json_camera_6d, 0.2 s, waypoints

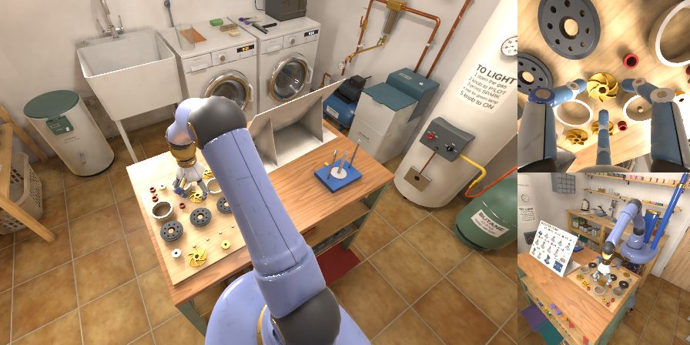R -221 65 891, -1 66 75, -79 -46 41, 60, tips 0 -38 147, 33 19 147, -33 19 147. Base. Head -29 49. Camera 754, 0 -66 -75
{"arm": {"position": [-0.221, 0.065, 0.891], "rotation": [-0.615, 0.587, -0.527, -0.788, -0.463, 0.405], "gripper": 0.060, "thumb": [0.000, -0.038, 0.147], "index": [0.033, 0.019, 0.147], "middle": [-0.033, 0.019, 0.147]}, "base": [0.000, 0.000, 0.000], "head": [-0.499, 0.849]}

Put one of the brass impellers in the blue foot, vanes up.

{"arm": {"position": [-0.220, 0.068, 0.892], "rotation": [-0.615, 0.587, -0.527, -0.788, -0.463, 0.405], "gripper": 0.060, "thumb": [0.000, -0.038, 0.147], "index": [0.033, 0.019, 0.147], "middle": [-0.033, 0.019, 0.147]}, "base": [0.000, 0.000, 0.000], "head": [-0.499, 0.849]}
